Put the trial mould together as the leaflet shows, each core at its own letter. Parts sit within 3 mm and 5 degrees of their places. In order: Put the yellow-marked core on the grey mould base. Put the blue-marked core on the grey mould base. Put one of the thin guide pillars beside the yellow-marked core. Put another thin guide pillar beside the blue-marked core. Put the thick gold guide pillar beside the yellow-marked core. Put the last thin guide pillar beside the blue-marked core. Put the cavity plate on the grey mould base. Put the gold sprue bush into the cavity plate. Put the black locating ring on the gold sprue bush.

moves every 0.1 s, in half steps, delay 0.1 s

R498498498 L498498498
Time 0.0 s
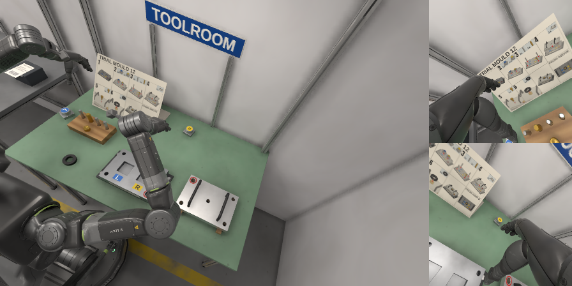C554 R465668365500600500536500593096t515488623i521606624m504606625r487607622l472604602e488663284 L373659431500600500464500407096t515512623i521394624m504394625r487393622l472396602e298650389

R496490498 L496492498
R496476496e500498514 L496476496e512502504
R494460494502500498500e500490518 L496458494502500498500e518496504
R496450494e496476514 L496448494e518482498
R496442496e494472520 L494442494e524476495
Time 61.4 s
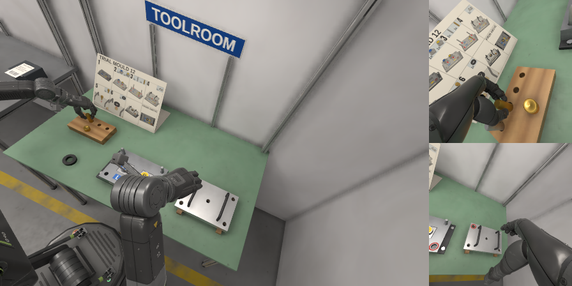C554 R495639298500600500567500574096t515488623i521606624m504606625r487607622l472604602e486646225 L369715420500600500413500450014t515469625i524441626m506439626r490460565l479461559e279658372

Lr500500497l500500498
Lr500500497l500499498
L500490500
L500476500
L504448492m500503499r500499498l500499498
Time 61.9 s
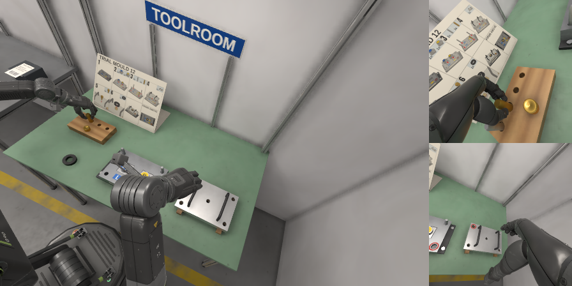C554 R495639298500600500567500574096t515488623i521606624m504606625r487607622l472604602e486646225 L369715420500600500413500450014t515468625i525441626m506438625r491460561l479460555e279658372

L511420478t501490497i498506497m500504498
L527410453502502500500i498507498l500499498
L548426423500504500500r499499498
L564450402500504500500t502490497l500499498e524482515
L573472394500504500500e540486521
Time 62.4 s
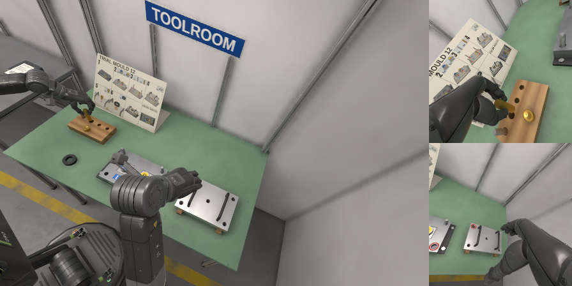C554 R495638298500600500567500574096t515488623i521606624m504606625r487607622l472604602e486646225 L374698411500600500413500451013t515468625i524441626m506439625r490459558l479459552e280655373

L577484392500506500500r500499499
L579494392
L581494394500506500500
L583496396500506500500r500499499
L584498398498506500500e605490527
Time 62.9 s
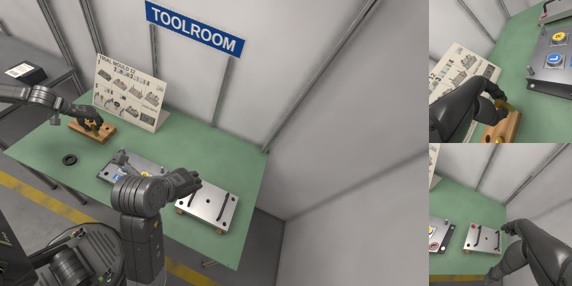C554 R495639298500600500567500574096t515488623i521606624m504606625r487607622l472604602e486646225 L392695387500600500411500454013t515468624i524441627m506439625r490458557l478458551e294653379

L588498400498506500500
L588496402500506500500
L590498404500506500500
L592496406500506498500e628490495
L594496408500506498500
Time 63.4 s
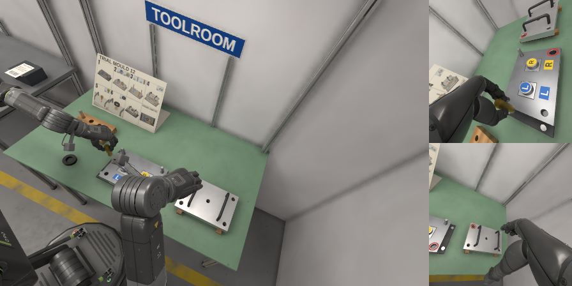C554 R495639298500600500567500574096t515488623i521606624m504606625r487607622l472604602e486645225 L417695360499600500409499459013t515468624i524441627m506439625r490457556l478458551e323652384

L594496412500506498500
L598498414
L598500418500504498500e623496451
L600504418500504498500e619496441
L596512426500504498500e604502438
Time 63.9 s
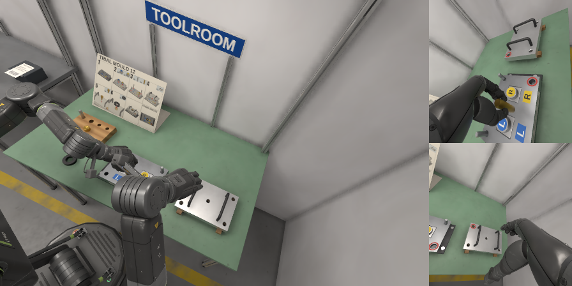C554 R495639298500600500567500574096t515488623i521606624m504606625r487607622l472604602e486645225 L443695337500600500407499464013t515468624i524441627m506439625r490457556l478458551e357650377

L588522434500504498500
L565530452
L533534477
L508526496
L498512502
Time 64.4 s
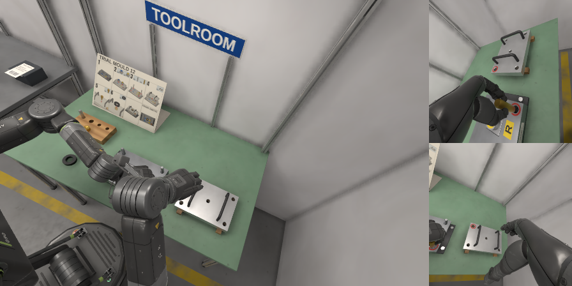C554 R496639297500600500567500574096t515488623i521606624m504606625r487607622l472604602e486645225 L462701323499600500406499466013t515468624i524441627m506439625r490457556l478458551e376653364

hold
hold
hold
hold
L496496502
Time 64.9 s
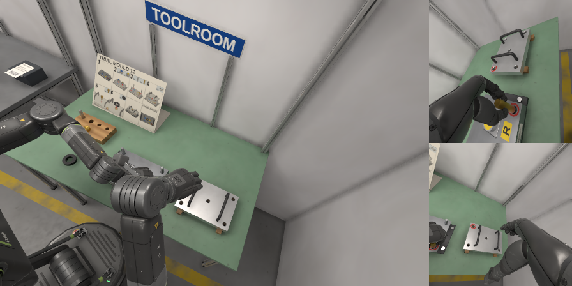C554 R495639298500600500567500574096t515488623i521606624m504606625r487607622l472604602e486645225 L463704323500600500406500466013t515468624i524441627m506439625r490457556l478458551e376655364

L494496504
hold
hold
L496496500
hold
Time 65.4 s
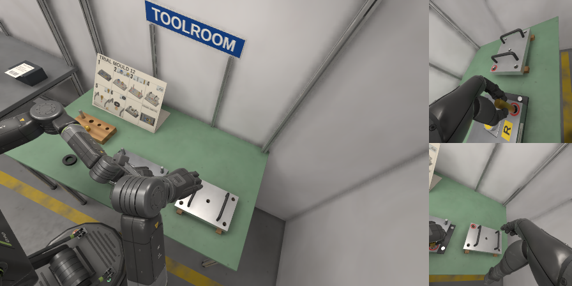C554 R495639298500600500567500574096t515488623i521606624m504606625r487607622l472604602e486645225 L463704323500600500406500466013t515468624i524441627m506439625r490457556l478458551e376655364

hold
L498500500500500498500
L498506500498500496500
L498510500498500496500
L498510502
L496512500
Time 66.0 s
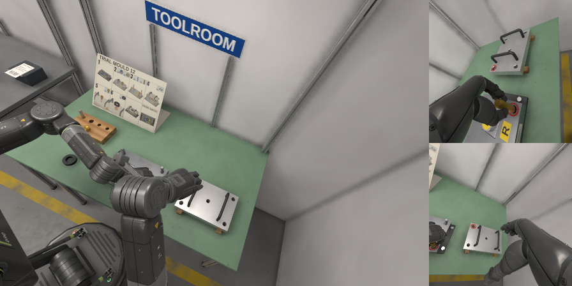C554 R495639298500600500567500574096t515488623i521606624m504606625r487607622l472604602e486645225 L463706323502600499406502466013t515468624i524441627m506439625r490457556l478458551e375656365

L496514500
L498516500
L498516500
L496516500
L496516500
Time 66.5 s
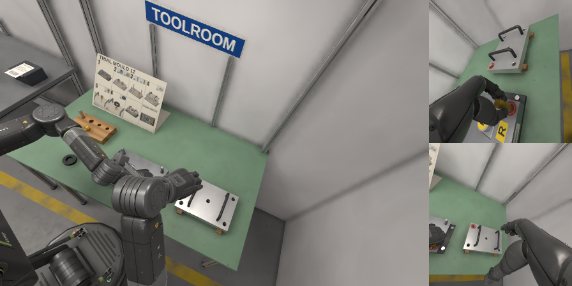C554 R495639298500600500567500574096t515488623i521606624m504606625r487607622l472604602e486645225 L463710323502600499406502466013t515468624i524441627m506439625r490457556l478458551e375659365

L498514500
L498510500e502502498
Le504494498
L496500500
hold
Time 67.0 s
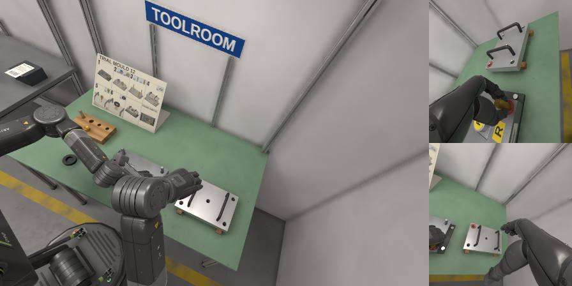C554 R495639298500600500567500574096t515488623i521606624m504606625r487607622l472604602e486645225 L463713323502600499406502466013t515468624i524441627m506439625r490457556l478458551e375660365

hold
L496498500t501493498i499506498m500502499
L496494500t500498500i500502500m500501500
L496480500t500501500i500499500m500499500
L494464504t500501500i500499500m500499500
L482438516t500501500i499498500m500498500
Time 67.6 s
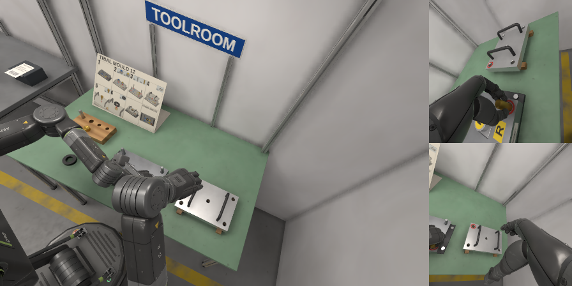C554 R496639298500600500567500574096t515488623i521606624m504606625r487607622l472604602e486645225 L463711323502600499406502466016t515470625i525440627m506437625r490457556l478458551e375660365

L461426535t500502500i499498500m500498500
L432436562t500505500i499495499m500494500r500501501l500501501
L412460584t500508500i500489499m500492500r500503503e402476562
L402482594t500506500i500491499m500495500r500502506l501502505e389486559
L400490596t500499500i500499499m500501500l501501504
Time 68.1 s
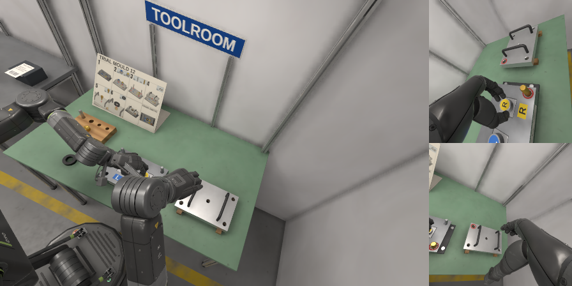C554 R495639298500600500567500574096t515488623i521606624m504606625r487607622l472604602e486645225 L448698337503600499406502466030t515476625i524431626m506430625r490460558l478459552e362653374

L402496594t500499500i500502500m500502500r500500503
L402498594502500502500i500502500r500500502l500500502
L402498594r500500502e374500519
L400498594500500502500r500500502l500500502e370496509
L400498596r500500502l500500502
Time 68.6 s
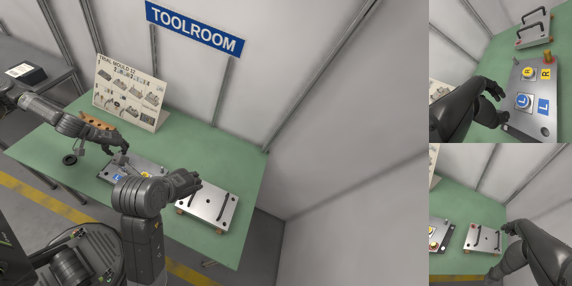C554 R495639298500600500567500574096t515488623i521606624m504606625r487607622l472604602e486645225 L423697362502600500406502466029t515476625i524431626m506431625r490460564l478461557e329653384

L400498596500500502500r500500502
L400498596l500500502
L400498596
L402498594
L402498596500500502500
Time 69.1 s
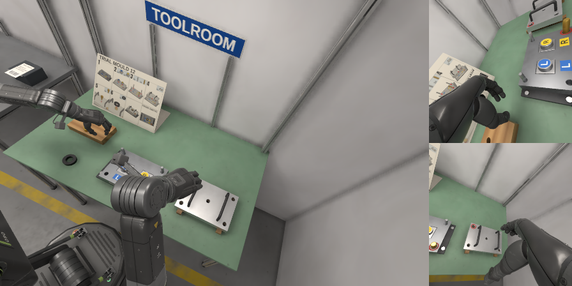C554 R495639298500600500567500574096t515488623i521606624m504606625r487607622l472604602e486645225 L397697386501600500406501466029t515476625i524431626m506431625r490460566l478461559e297654381

L402498596
L400498596e433496466
L400500594e447492471
L402502594
L408508588502500502500
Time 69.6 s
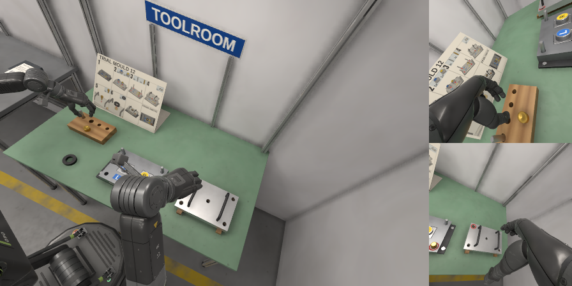C554 R495639298500600500567500574096t515488623i521606624m504606625r487607622l472604602e486645225 L374698408501600499406501466029t515476625i524431626m506431625r490460566l478460560e279654372

L420514576
L447522551
L475524523
L492518506
hold
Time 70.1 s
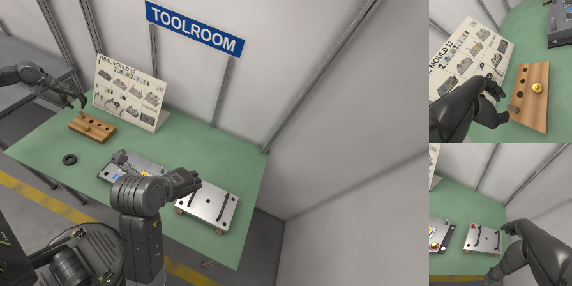C554 R495638298500600500567500574096t515488623i521606624m504606625r487607622l472604602e486645225 L357703425500600500406500466029t515476625i524431626m506431625r490460566l478460560e274655369

hold
hold
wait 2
L504496496
hold
hold
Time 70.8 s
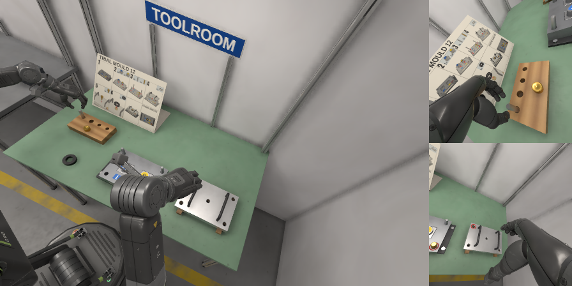C554 R495639298500600500567500574096t515488623i521606624m504606625r487607622l472604602e486645225 L357703425500600500406500466029t515476625i524431626m506431625r490460566l478460560e274655369

hold
L500504498
L500512496
L498524496
L496534496
L498538498
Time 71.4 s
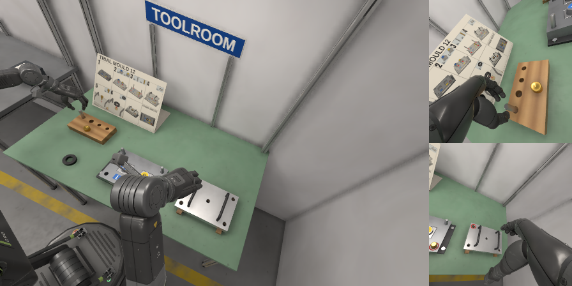C554 R495639298500600500567500574096t515488623i521606624m504606625r487607622l472604602e486645225 L357706424500600500406500466029t515476625i524431626m506431625r490460566l478460560e274656369

L500538498t500496500i500504500m500503500
L500528498t500494500i500506500m500505500
L500518498t500494500i500506500m500505500
L500506498t500494500i500506500m500505500
Lt500494500i500506500m500505500
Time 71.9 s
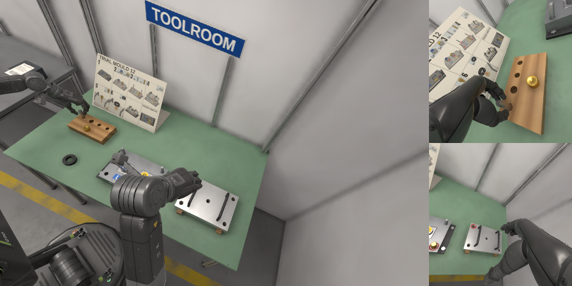C554 R495639298500600500567500574096t515488623i521606624m504606625r487607622l472604602e486645225 L357714424500600500406500466019t515471625i524436626m506436625r490460566l478460560e274657369

Lt500494500i500506500m500505500
Lt500494500i500507500m500505500
Lt500497499i500502499m500501499
Lt501493497i499503498m500503498r500500499l501500499
Lt501489496i499504498m500504498r500500497l501500497
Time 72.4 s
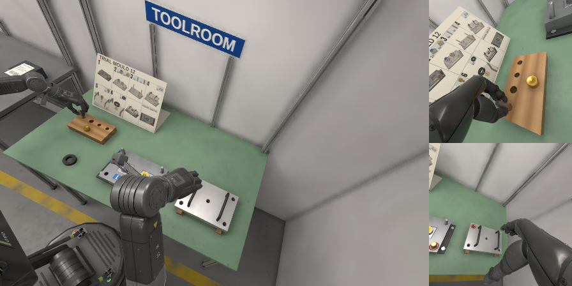C554 R495639298500600500567500574096t515488623i521606624m504606625r487607622l472604602e486645225 L357715424500600500406500466009t515466626i524443627m506441626r490460566l478460560e274657369

Lt501490497
Lm500505498r500500497l501500497
Lr500500497l501500498
Ll500500498
L500490498r500500497l500500498
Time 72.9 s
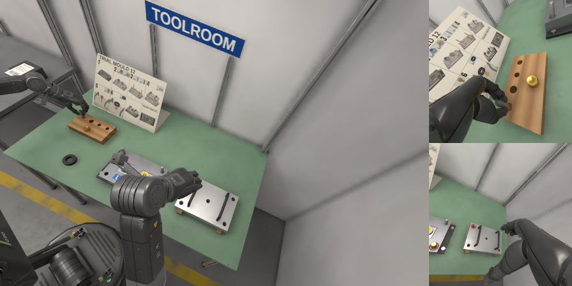C554 R495639298500600500567500574096t515488623i521606624m504606625r487607622l472604602e486645225 L357715424500600500406500466008t515465624i524443626m507440625r490460562l479460556e274657369

L500476498
L506450490500504500500r500499497l500499498
L515426474500508500500
L533422449500514500500
L552440419500522500500i498505498r499499499l500499498
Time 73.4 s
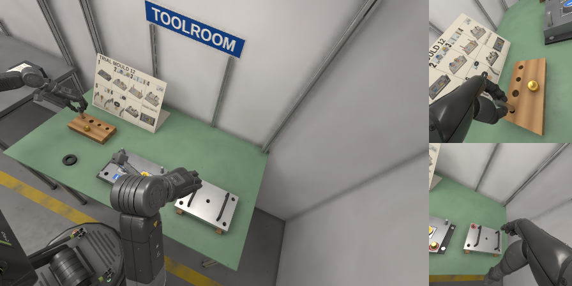C554 R495639298500600500567500574096t515488623i521606624m504606625r487607622l472604602e486645225 L358706422500600500405500468008t515465624i524443626m507440625r490459558l479459553e274656369

L568464398500528500500
L573480390500534500500e520492514
L573488392500536500500r500499499
L573494392498538500500
L573498390498538500500
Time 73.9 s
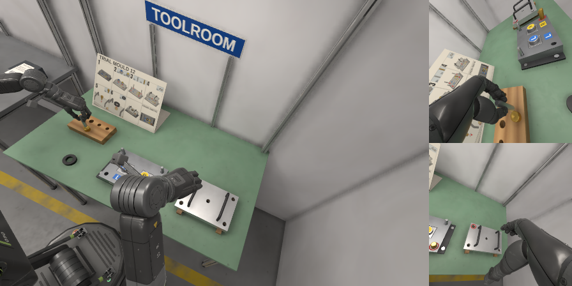C554 R495638298500600500567500574096t515488623i521606624m504606625r487607622l472604602e486645225 L375697399500600501400500493008t515465624i524443626m507440625r490458557l478459551e278654372

L573498390498540500500
L573498388500540500500e569498532
L571498390500538500500e573496530
L573498390500536498500e585498528
L573500390498532498500e591500526
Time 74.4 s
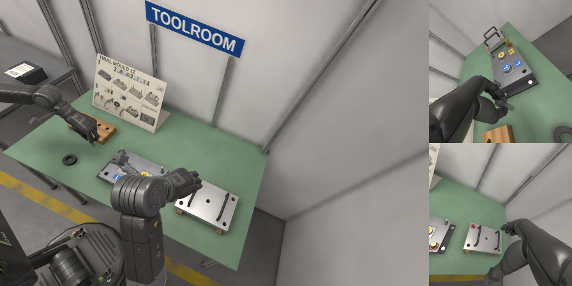C554 R495639298500600500567500574096t515488623i521606624m504606625r487607622l472604602e486645225 L394697371500600501404499527008t515465624i524443625m507440625r490458556l478459551e294654380

L567506396498528500500e596502520
L562508401500524500500e596504514
L548514423500516498500e576506506
L525524455500508498500e540512503
L508522482e516510500
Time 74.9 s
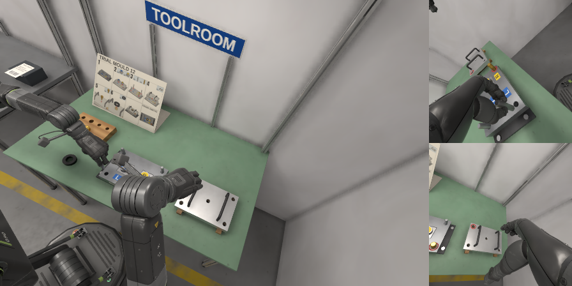C554 R496639298500600500567500574096t515488623i521606624m504606625r487607622l472604602e486645225 L411700346500600500413500549008t515465624i524443626m507440625r490458556l478459551e318655384

hold
hold
hold
hold
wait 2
L496498500
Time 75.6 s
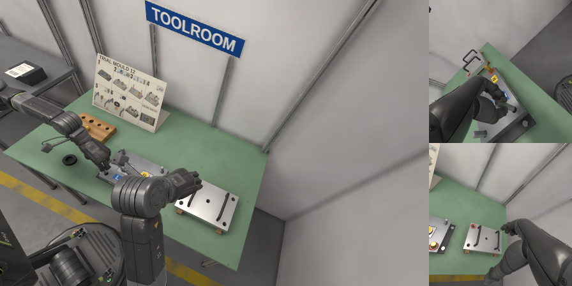C554 R495639298500600500567500574096t515488623i521606624m504606625r487607622l472604602e486645225 L412703343500600500413500550008t515465624i524443626m507440625r490458556l478459551e320656384

L494498502
hold
hold
hold
L502504498500500498500i499504499m499506498r500499499
L504510498502500496500
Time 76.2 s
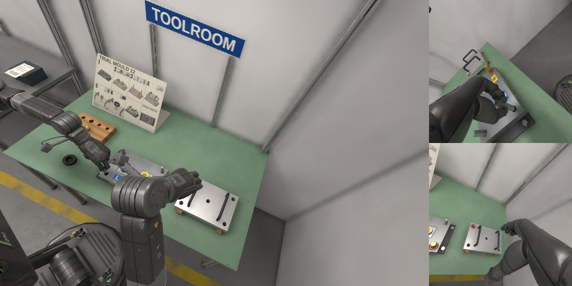C554 R495639298500600500567500574096t515488623i521606624m504606625r487607622l472604602e486645225 L412703344500600500413500550008t515465624i524443626m507440625r490458556l478459551e319656384

L502514498
L498514498
L498516498
L498516500
L498518500
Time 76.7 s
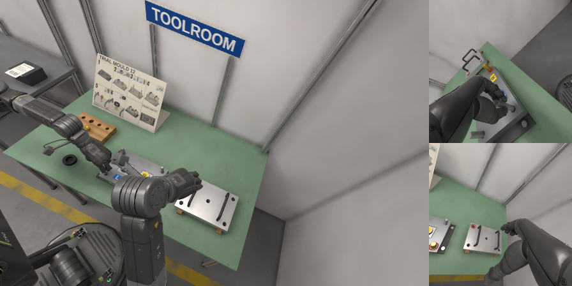C554 R495639298500600500567500574096t515488623i521606624m504606625r487607622l472604602e486645225 L413706343502600501413501550008t515465624i524443626m506441626r490457556l478459551e319658384

L498518500
L498518500
L498516500
L498514498
L498510498
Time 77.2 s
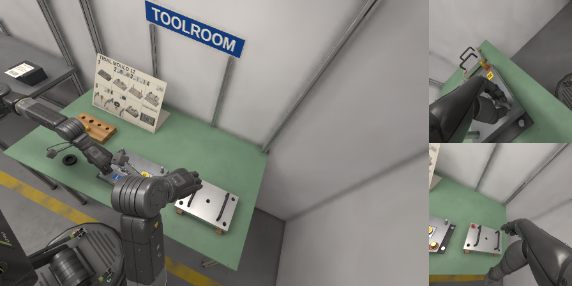C554 R495639298500600500567500574096t515488623i521606624m504606625r487607622l472604602e486645225 L413712344502600501414501550008t515465624i524443626m506441626r490457556l478459551e319661384

L498506500
L498502500
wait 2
L498496500
L498490500
L498476500
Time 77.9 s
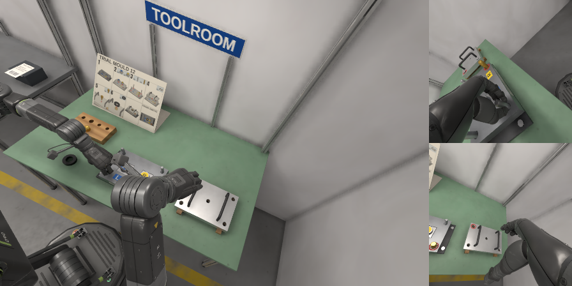C554 R495639298500600500567500574096t515488623i521606624m504606625r487607622l472604602e486645225 L413713344502600501414501550008t515465624i524443626m506441626r490457556l478459551e319662384

L498462498
L498456498
L498458498
L498468500t500491497m500505497e504480500
L498478500
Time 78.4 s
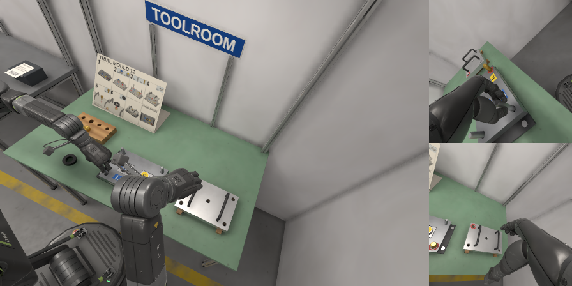C554 R495639298500600500567500574096t515488623i521606624m504606625r487607622l472604602e486645225 L413705343502600501413501550008t515465625i524443626m506441626r490457556l478459551e319658384

hold
hold
hold
hold
L496502500498500500500
L496506500496500500500
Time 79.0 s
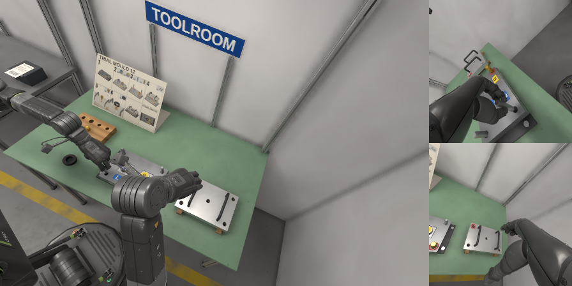C554 R495639298500600500567500574096t515488623i521606624m504606625r487607622l472604602e486645225 L413703344502600501413501550008t515465624i524443626m506441625r490457556l478459551e319656384

L496510500494500500500
L496510500
L498510500
L498510498
L498510498
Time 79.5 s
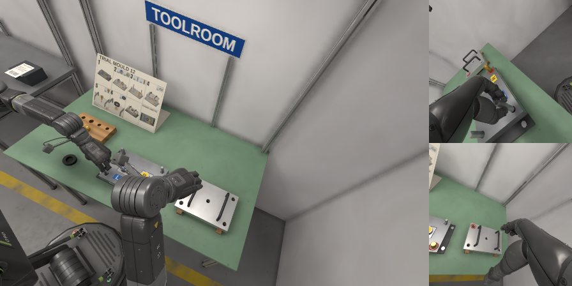C554 R495639298500600500567500574096t515488623i521606624m504606625r487607622l472604602e486645225 L412706344502600498413503550008t515465624i524443626m506441625r490457556l478459551e318658384

L498508498
L498508500
L498510500t499492498
L498510500
L498510500
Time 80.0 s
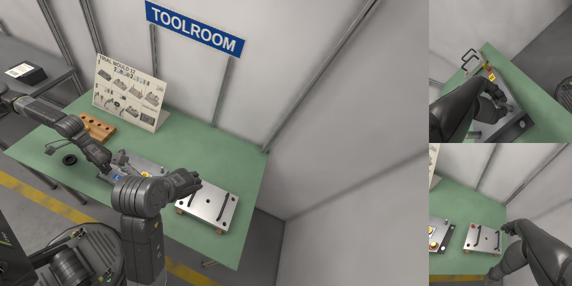C554 R495639298500600500567500574096t515488623i521606624m504606625r487607622l472604602e486645225 L412709343502600498414503550008t515465624i524443626m506441625r490457556l478459551e318660384

L498510498
L498510498
L498510498
L498510500
L498510500
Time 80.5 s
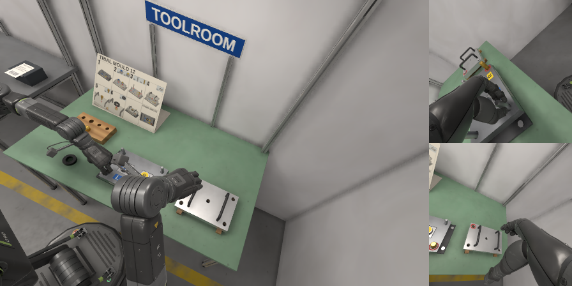C554 R495639298500600500567500574096t515488623i521606624m504606625r487607622l472604602e486645225 L412712343502600498414503550008t514465625i523443626m506441625r490457556l478459551e318661384

L498506500
Lt501491497
L498498500
hold
hold
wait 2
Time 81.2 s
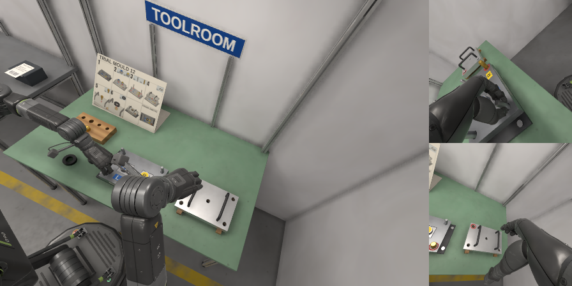C554 R495639298500600500567500574096t515488623i521606624m504606625r487607622l472604602e486645225 L412713344502600498414503550008t514465624i523443626m506441625r490457556l478459551e318662384

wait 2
Rr500499500
Ri501500500m501500500r500482501l500495503
Ri502500500r501452490l503467506
Ri502500500m502500500r502438461l507440489
Rr502457450l507443460
Rl502472455
Rr501498481
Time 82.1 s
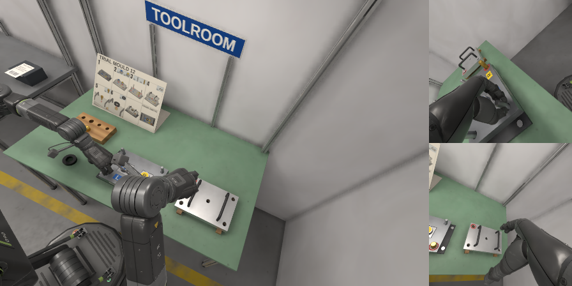C554 R495639298500600500567500574096t515488623i523605624m506606625r489542586l478543591e486645225 L412713344502600498414503550008t514465624i523443626m506441625r490457556l478459551e318662384

Rl500502489
R496498500t500502501i500495501m500498500r500500495 Lt501493499i500503499m500504499
R492508506500504502500t500507501i500489501m500492500e500500498 L498496498t500497499i500501499m500502499
R484520516502510504500t500511501i501486501m500488500e500496492 L498494498t500501500i500499500m500499500
R469542531504524508500t500513501i501488500m500488500e498486494 L496486498
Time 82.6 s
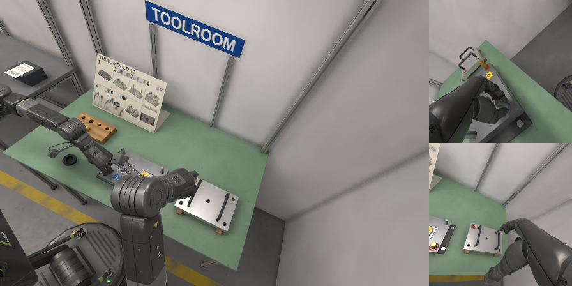C554 R495639298499600500568501573096t515491624i523599625m506603625r490540566l478539560e486645225 L412713344502600498413503550008t514465625i524443626m506440625r490457556l478459551e318662384

R455564547506538512500t500512500i500489500m500488500e500486502 L496472500t500502500i499498500m500498500
R447576555508552518500t500512500i500489500m500488500e499486522 L500446502502500500500t500502500i500497500m500498500
R447584557505560524500t500512500i500488500m500488500e499484536 L502434506502500504500t500501500i500498500e506482504
R451578557503564526500t500512500i500488500m500488500e497474548 L521428525506502508500t500506500i500492500m500494500r500501502l500501501e532462503
R453574555501566528500t500511500i500490500m500488500e493474558 L541438543508502512500t501508500i500491500m500492500r500502506l500502505
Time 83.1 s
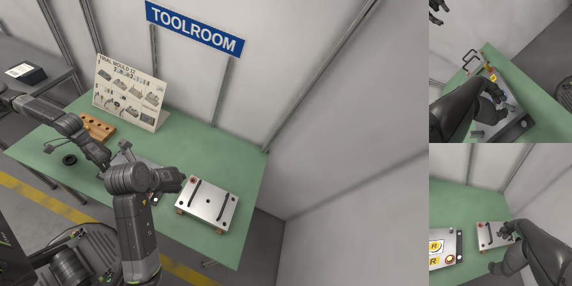C554 R484656310487599506589508545056t515510624i524580626m506583625r490540566l478539560e486642228 L413704344501600499413502550014t514468625i524440626m506438625r490457556l478459551e319658384

R455570553499564530500t500510500m500490500e491474560 L559458557512500514500m500494500r500501504l500501504
R455574551497564532500t500502500i500497500m500495500e488484570 L564480566512500516500r500503504
R453576553495564532500t500503500m500497500e488504576 L562492566512500514500t500501500r500501505l501501504
R449580555491562532500t500502499i500498499l501500499e486522584 L557498559510500512500l501501504
R447582557489554532500t500510498i499494499m500495499r500500498l501500498 L541502545506500508500r500499503l501501504
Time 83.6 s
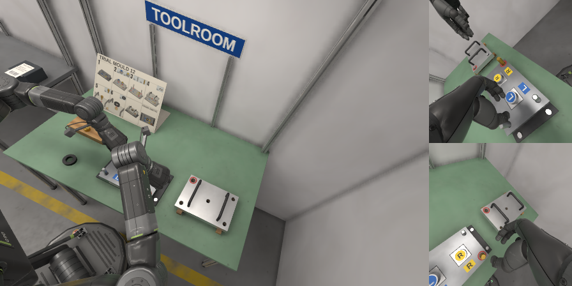C554 R472675325468593517594534490034t515521625i524570626m506570625r490540566l478539560e483638244 L426695359488599507415487550030t515476625i524431626m506430625r490461562l478460556e336650383

R449576555491546528500t500501500i500499500m500499500r501500500l501500500 L525502529504500504500r500500502
R459560541494532520500t500507499i500498500m500497499r500500499l500500499 L512500514r500500501l500500501
R473538525496518510500t500497501i500503500m500502500r500500501l500500501
R488516510500508504500i500503500 L498498498
hold
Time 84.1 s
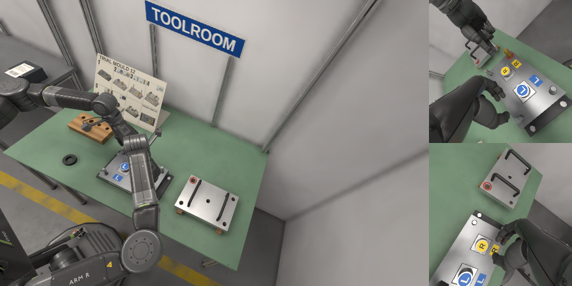C554 R461693337457587523576549457024t515528624i523567625m506567625r490540565l479539559e480646260 L433696367484598510415481550030t515476625i524431626m506430625r490460566l479461560e344650381

hold
R500498498
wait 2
R498498498
R498496496
hold
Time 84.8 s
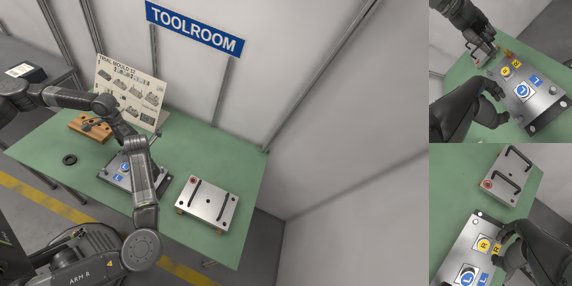C554 R460694337457587524575550456030t515524624i524569625m506569625r490540566l479539560e479647261 L432696366484598510415481550030t515476625i524431626m506430625r490460566l479461560e344650381

R498496498
hold
hold
B500498500
B502493501
B504485503
